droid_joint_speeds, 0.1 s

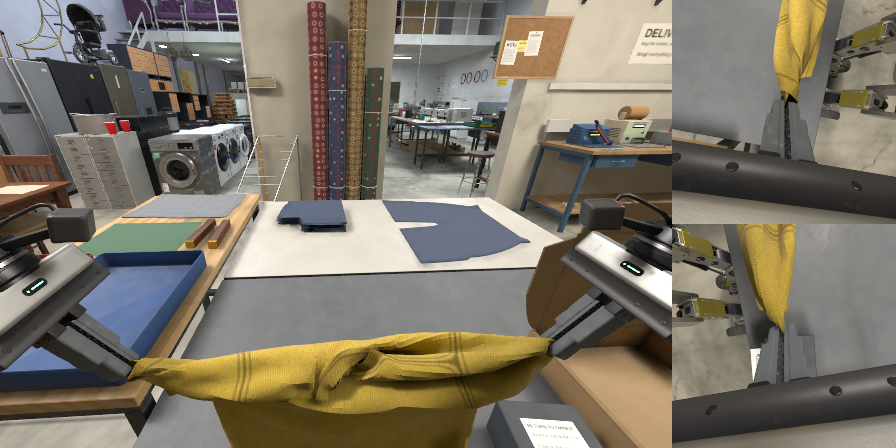R joints 112 86 -95 121 -59 84 -53, 334 -270 265, 5 48 -88, 100 0 5, 3. L joints 132 78 -116 126 -58 74 -44, 333 214 266, 5 -47 -88, -100 0 -5, 2. Torso joints 410. Base. Head -3 25. Camera 132 -5 516, 90 -5 -42, -5 -100 0

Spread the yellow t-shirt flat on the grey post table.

[-0.26, -0.25, -0.13, -0.24, -0.25, -0.35, -0.18, 1.00, -0.33, -0.22, -0.09, -0.26, -0.23, -0.35, -0.25, 0.97, 0.000, 0.000, 0.000, 0.00, 0.00, 0.00]
